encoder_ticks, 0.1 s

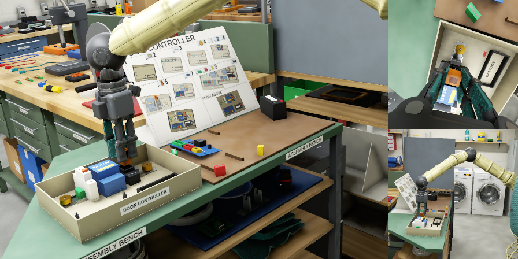R joints 123 3 43 73 -41 -66 -43, 864 72 84, 1 0 -100, -100 4 -1, 27. Torso joints 541. Camera -14 570 487, 72 -59 -35, -66 -75 -10
3443,2080,2536,2875,1581,1302,1554,27,541

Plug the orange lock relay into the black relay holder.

3439,2079,2533,2877,1580,1309,1555,0,541
